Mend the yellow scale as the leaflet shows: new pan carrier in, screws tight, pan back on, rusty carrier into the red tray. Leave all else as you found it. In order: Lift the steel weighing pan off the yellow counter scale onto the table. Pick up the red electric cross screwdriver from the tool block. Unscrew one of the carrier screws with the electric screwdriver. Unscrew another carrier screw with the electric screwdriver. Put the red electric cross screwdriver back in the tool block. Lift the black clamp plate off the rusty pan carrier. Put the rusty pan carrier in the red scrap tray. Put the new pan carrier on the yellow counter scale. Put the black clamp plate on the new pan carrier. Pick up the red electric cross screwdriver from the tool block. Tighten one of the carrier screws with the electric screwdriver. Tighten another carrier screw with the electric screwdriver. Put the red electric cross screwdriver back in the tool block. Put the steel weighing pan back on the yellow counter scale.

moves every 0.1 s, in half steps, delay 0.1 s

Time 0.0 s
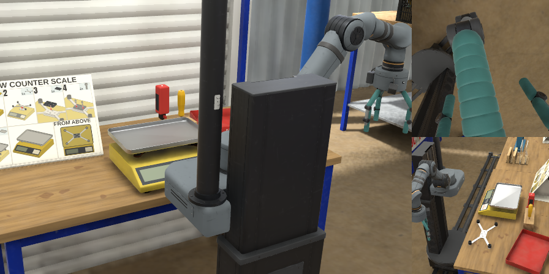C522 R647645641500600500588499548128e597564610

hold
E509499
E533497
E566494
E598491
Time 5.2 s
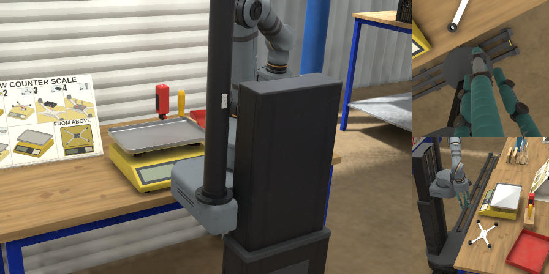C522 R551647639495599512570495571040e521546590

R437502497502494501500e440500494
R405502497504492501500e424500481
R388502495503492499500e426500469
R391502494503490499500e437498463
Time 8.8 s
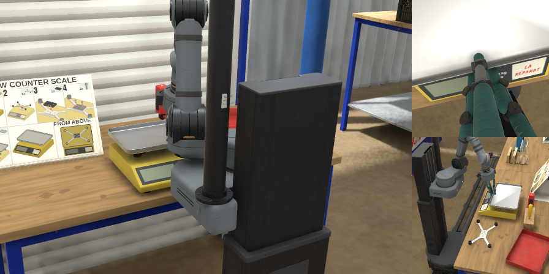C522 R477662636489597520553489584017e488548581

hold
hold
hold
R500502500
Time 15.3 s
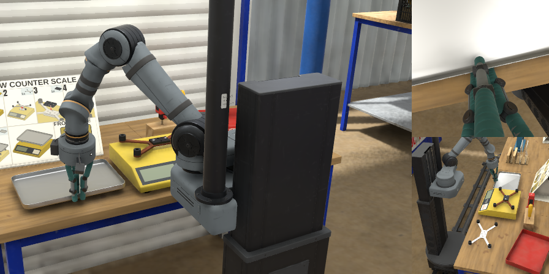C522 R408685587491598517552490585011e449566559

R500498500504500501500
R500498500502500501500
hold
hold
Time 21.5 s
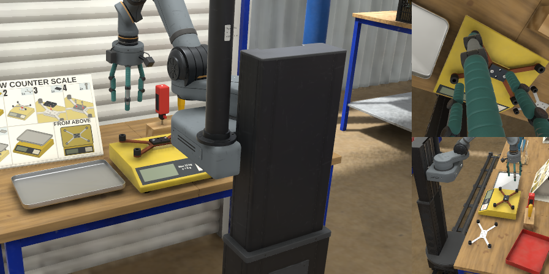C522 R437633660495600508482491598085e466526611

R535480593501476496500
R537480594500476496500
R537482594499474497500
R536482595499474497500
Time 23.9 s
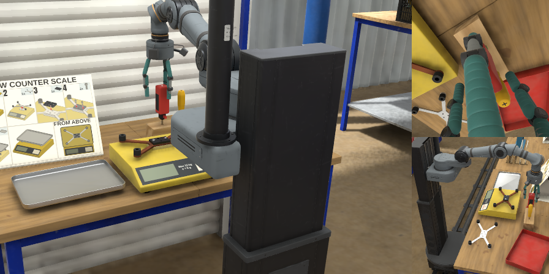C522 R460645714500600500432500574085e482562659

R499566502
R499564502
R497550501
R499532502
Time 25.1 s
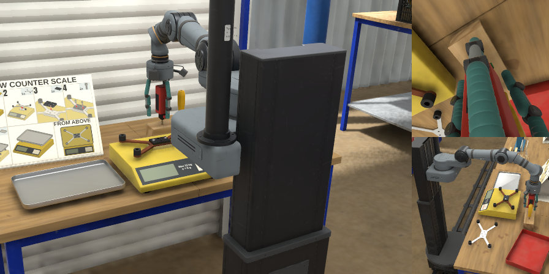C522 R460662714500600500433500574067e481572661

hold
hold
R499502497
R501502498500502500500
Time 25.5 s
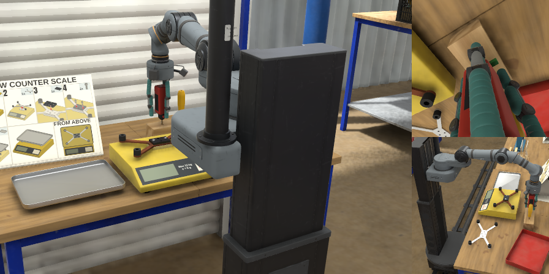C522 R460662714500600501433500574055e481572661

R502502501500512500500
R504502501500524500500
R507500503500528500500
R507500505499528502500
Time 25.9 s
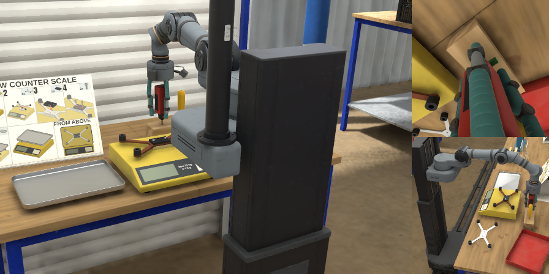C522 R460662714500600501442500581055e481572661

R505500504499518502500
R501500503500506500500
hold
hold
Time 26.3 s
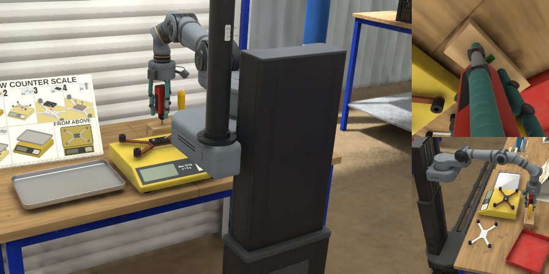C522 R461662715500600501451499587055e481573661

hold
R502500501500500500460
R502500501500500500460
R500500500500500500460
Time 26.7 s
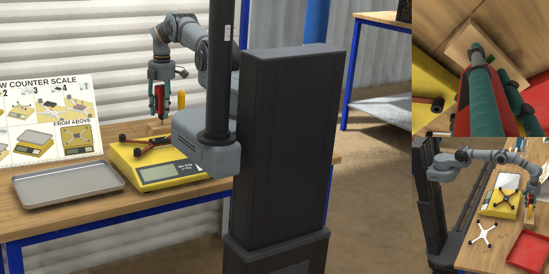C522 R461662715500600501451499587052e481573661

R501500498500500500460
R500502500500500500490
R500502500500500500490
R500502500500500500490
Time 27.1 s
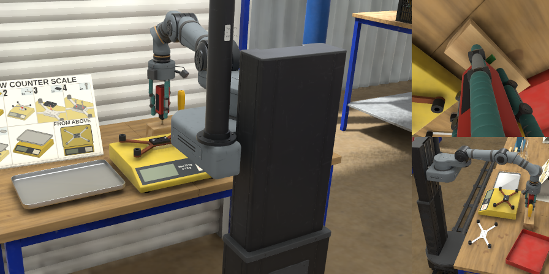C522 R461662715500600501451499587048e481572661

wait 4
R502478501
R502454501
R500434500
R500430500
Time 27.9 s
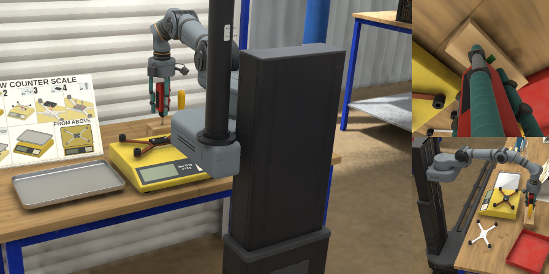C522 R461658715500600500451500587049e482569661

R500426500
R500432496
R503448469
R508466441
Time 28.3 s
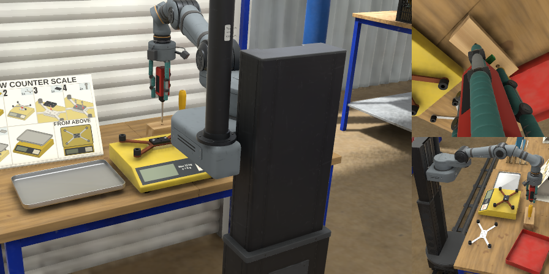C522 R461643715500600501451499587049e483561659

R510478418499500497500e488410437
R513486406
R512492402
R513494404498498495500
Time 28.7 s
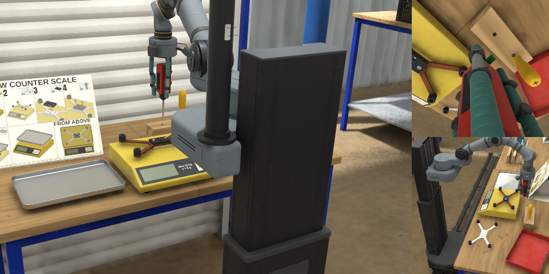C522 R463638699500600501451499587049e481541647

R515492405
R513492404
R511494410
R511494421497500497500
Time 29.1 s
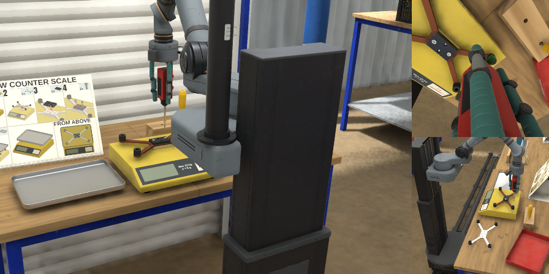C522 R466637681501600502451499587049e481528632

R509494439
R505496459
R504498478
hold
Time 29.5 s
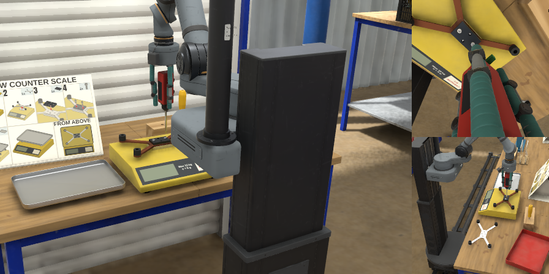C522 R468636664502600501451500587049e481522622

R500498500498500499500
hold
hold
hold
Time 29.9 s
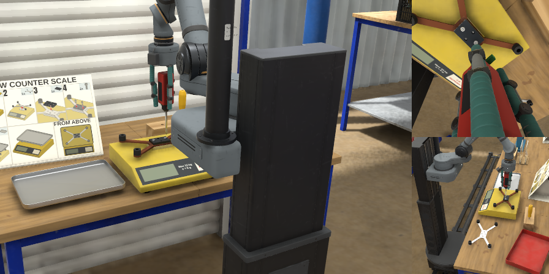C522 R468636663503600500451501587049e481522622

R500502500
R497506501499500502500
R496508500
R498506499501500503500
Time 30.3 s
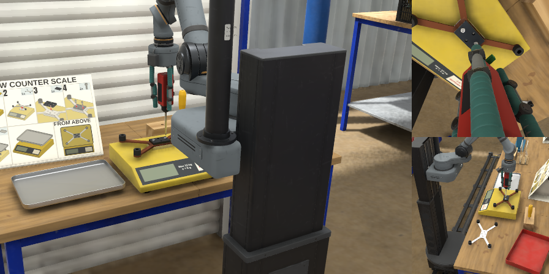C522 R467637664502600500451501587049e481523623

R501506498
R501506498
R501506498
R500506500
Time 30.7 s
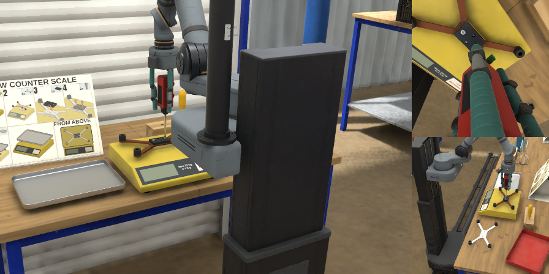C522 R467639663501600500451500587049e481523624

R500506500
R500508500
R500508500
hold
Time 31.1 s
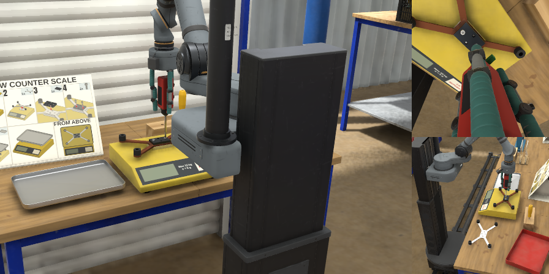C522 R467640663501600500451500587049e480524624

hold
hold
hold
hold
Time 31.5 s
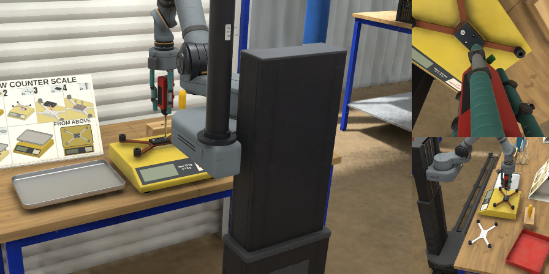C522 R467640663501600500451500587049e480524624

hold
R500512500
hold
R500514500
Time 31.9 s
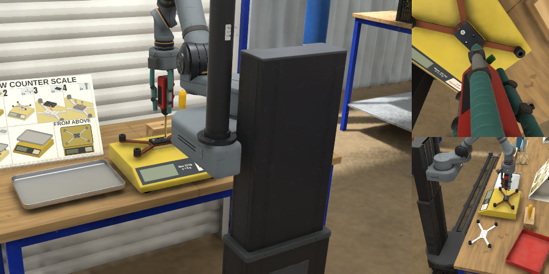C522 R468639663501600500451500587049e480524624

hold
hold
hold
R500514500
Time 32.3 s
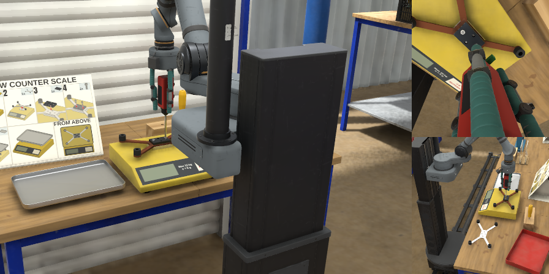C522 R468639663501600501451500587049e481524624

hold
hold
R500514500
hold
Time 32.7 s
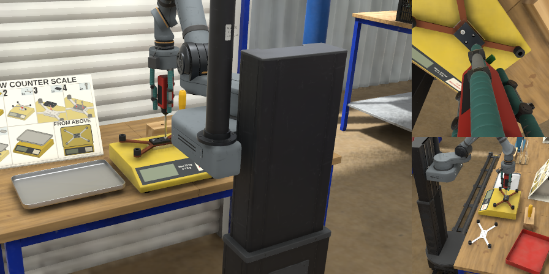C522 R468639663501600501451500587049e481523624

hold
R500514500
hold
hold
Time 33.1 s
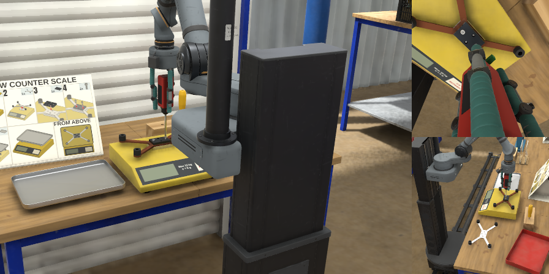C522 R468639663501600501451500587049e481523624

R500514500
hold
hold
R498514499
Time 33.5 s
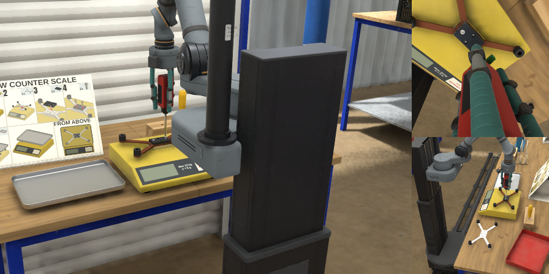C522 R468638663501600501451500587049e481523624

hold
hold
hold
hold
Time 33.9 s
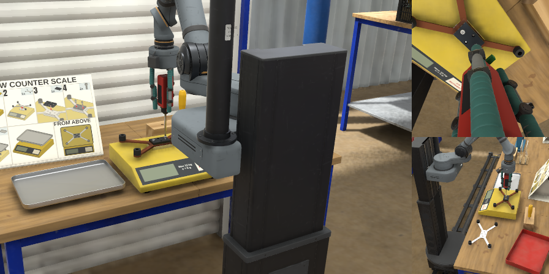C522 R467638663501600501451500587049e481523624

hold
hold
hold
hold
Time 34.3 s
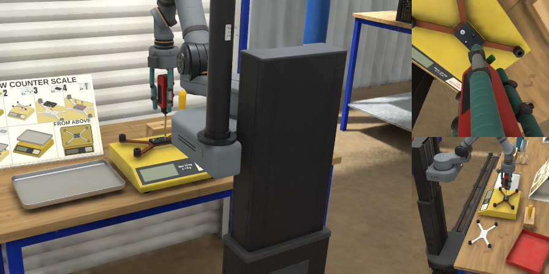C522 R467638663501600501451500587049e481523624

hold
hold
R500506500
R500498500
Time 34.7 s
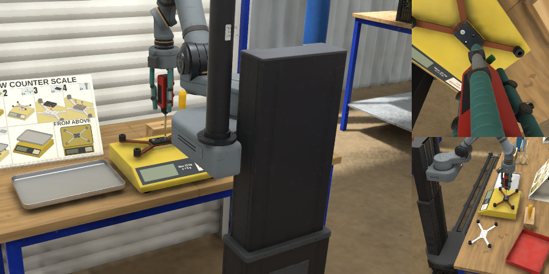C522 R467638663501600501451500587049e481523624

R500490500
R499482497
R490480492
R477484487
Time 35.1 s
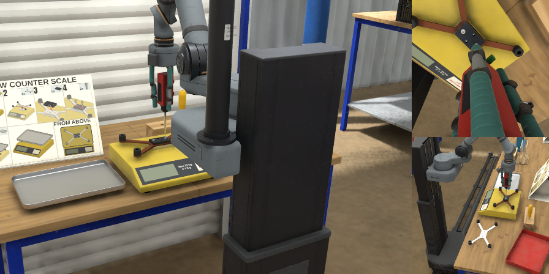C522 R467636663501600500451500587049e481522623

R468494483499500497500
R464502482
R469506481
R478504485
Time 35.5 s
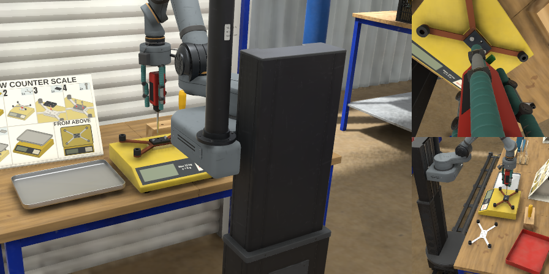C522 R460636659502600500451501587049e478522620

R488500491
hold
hold
hold
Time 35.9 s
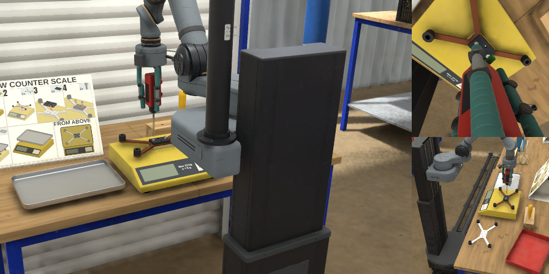C522 R458636658502600500451501587049e476522619

R500500500
R500504500
R500508500499500502500
R500508500
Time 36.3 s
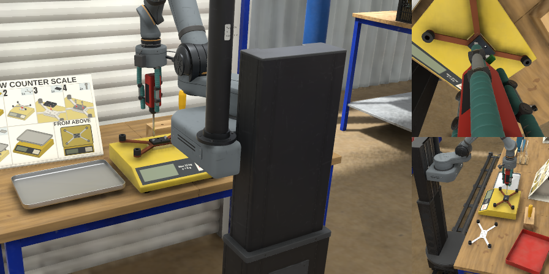C522 R458637658502600500451501587049e475523619

R502506501
R500506500
R500506500
R500508500
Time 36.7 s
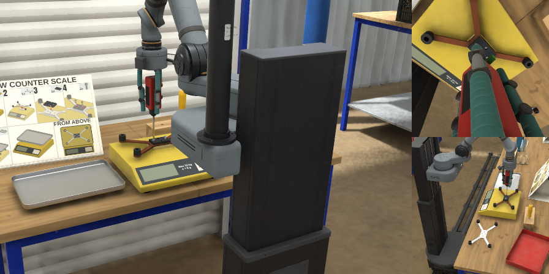C522 R458639658501600499451501587049e475524620

R500508500
R501508498500500500500
hold
hold
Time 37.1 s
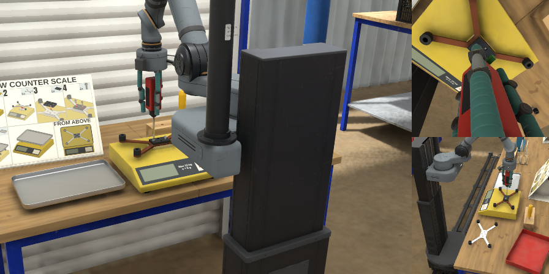C522 R458640658501600500451500587049e475524621

hold
hold
hold
hold
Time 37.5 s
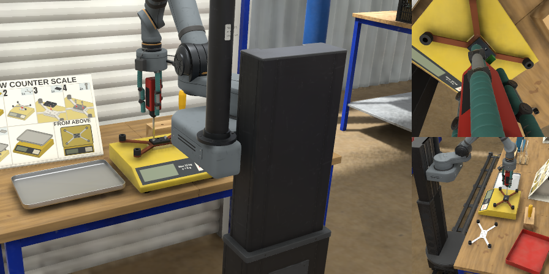C522 R458640658501600500451500587049e475524621

hold
R498508499
R498512499
hold
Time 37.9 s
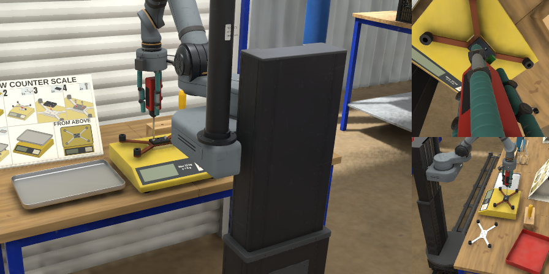C522 R458640658501600500451501587049e475524621

hold
R501514498
hold
hold
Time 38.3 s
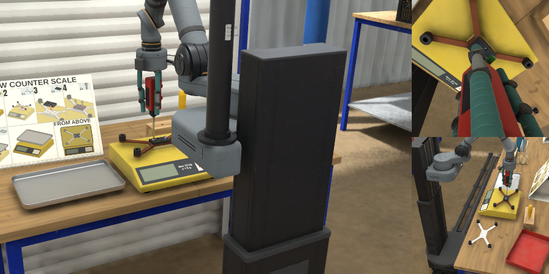C522 R458639658501600500451500587049e475524621

R500514500
hold
hold
hold
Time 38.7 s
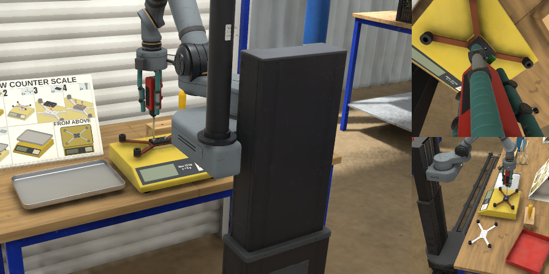C522 R458639658501600500451501587049e475524621

R499514497
hold
R500514500
R500514500
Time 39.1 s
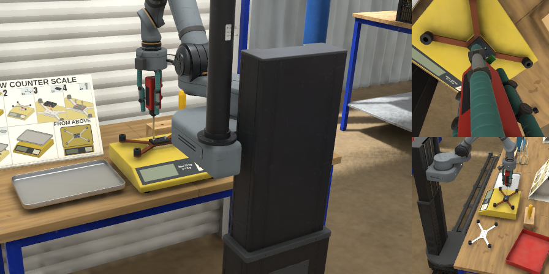C522 R458639658501600500451500587049e475524620

hold
hold
hold
R498514499
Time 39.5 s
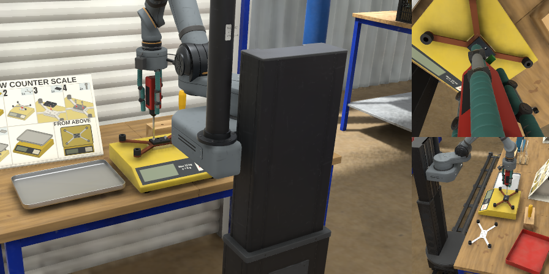C522 R458639658501600500451500587049e475524621

hold
hold
R501514498
hold
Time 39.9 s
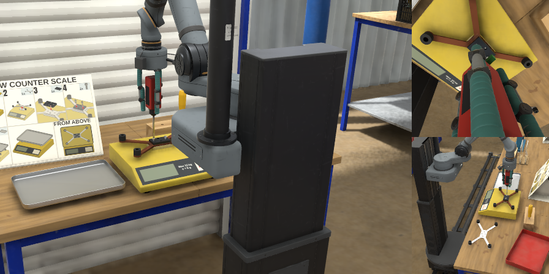C522 R458638658501600500451500587049e475524620

hold
hold
hold
hold
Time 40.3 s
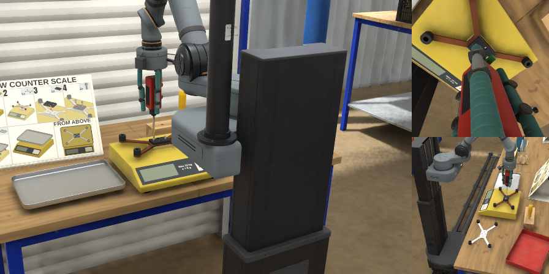C522 R458638658501600500451500587049e475524620

hold
hold
hold
R498506499
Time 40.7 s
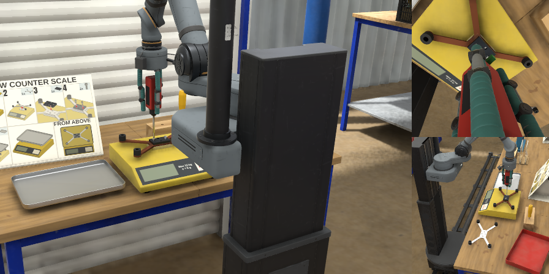C522 R458638658501600500451500587049e475524620

R498498499
R500490500
R500480500
R501468509
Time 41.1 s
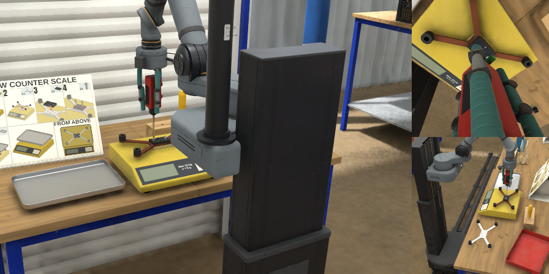C522 R458637658501600500451501587049e475523620

R501466526
R504484557
R505504586
R506518597
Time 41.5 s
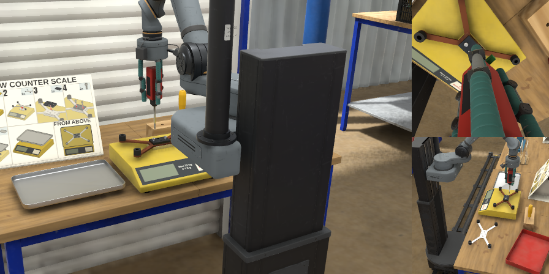C522 R458632667502600499451501587049e477523622

R504520594502502501500
R503518591
R504518594
R506520597
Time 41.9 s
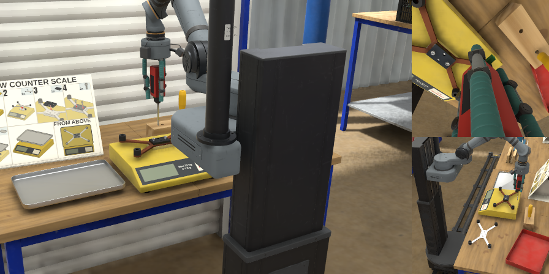C522 R459637688502600499452502587049e478534639

R506520597
R504518589
R502514578
R501510558
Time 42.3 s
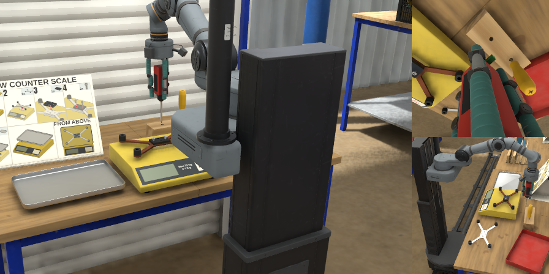C522 R461641708502600498452502587049e480551654

R499506540
R500502522
hold
hold
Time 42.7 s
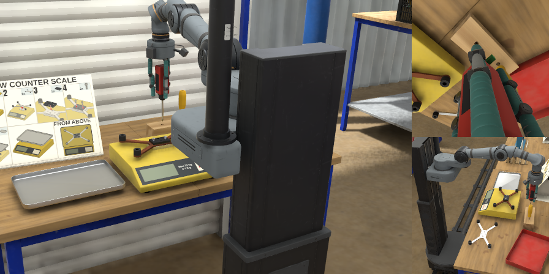C522 R461643715501600499451501587049e482565661

hold
R500500500
R500502500
R499504497502502501500
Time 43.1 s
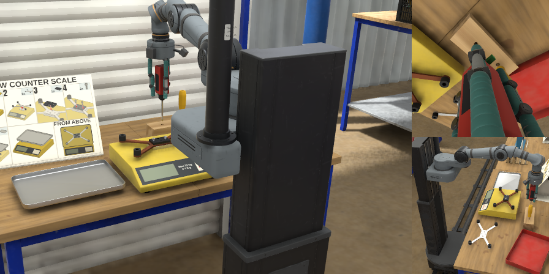C522 R461643715501600500451501587049e482565661

R499504497
R498504499
R500506500501500498500
R502508501
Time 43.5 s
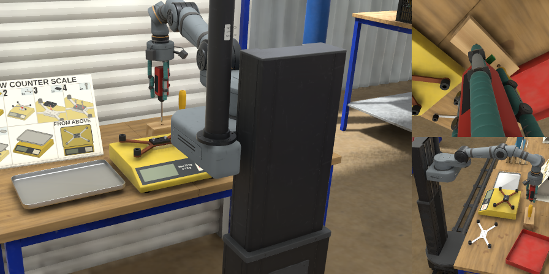C522 R461645715501600501452500588049e482564660

R500508500
R501508498
R501506498
R500504500
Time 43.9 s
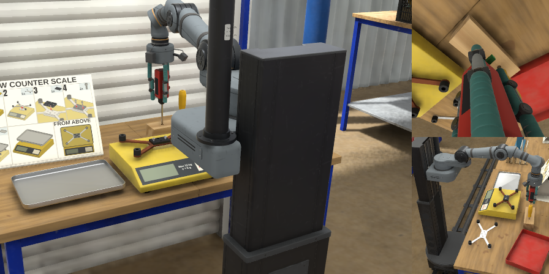C522 R461647715502600501452500588049e481565660

hold
hold
hold
R501514498
R501532498
